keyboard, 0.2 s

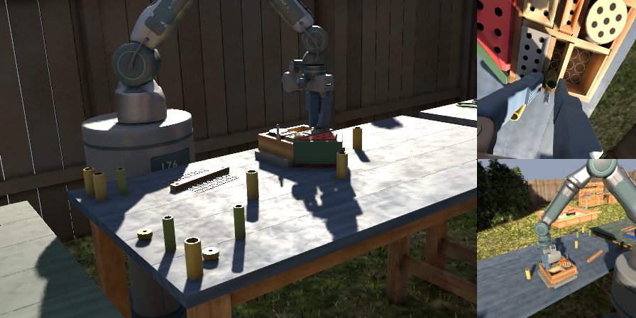R 213 343 1549, -1 100 1, -55 -1 83, 25. Base. Camera 1191, -1 28 96, 100 5 0

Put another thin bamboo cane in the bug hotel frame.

> a2 r21 s1
